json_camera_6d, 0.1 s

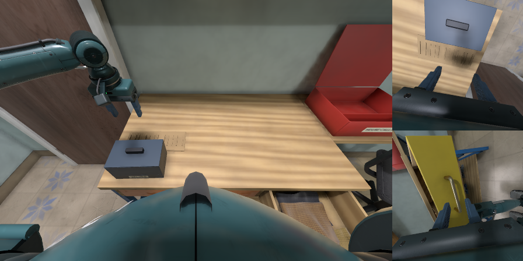R 427 528 309, -1 -27 96, -2 96 27, 35. L -239 -61 481, 0 58 82, -100 0 0, 73. Base. Head 0 49. Camera 1296, 0 -66 -75
{"right": {"position": [0.427, 0.528, 0.309], "rotation": [1.000, 0.017, 0.013, -0.020, 0.962, 0.273], "gripper": 0.035}, "left": {"position": [-0.239, -0.061, 0.481], "rotation": [0.002, 0.816, -0.577, -1.000, 0.001, -0.003], "gripper": 0.073}, "base": [0.000, 0.000, 0.000], "head": [-0.001, 0.851]}

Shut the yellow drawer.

{"right": {"position": [0.427, 0.521, 0.331], "rotation": [1.000, 0.017, 0.013, -0.020, 0.962, 0.273], "gripper": 0.035}, "left": {"position": [-0.239, -0.061, 0.481], "rotation": [0.002, 0.816, -0.577, -1.000, 0.001, -0.003], "gripper": 0.073}, "base": [0.000, 0.000, 0.000], "head": [0.000, 0.850]}
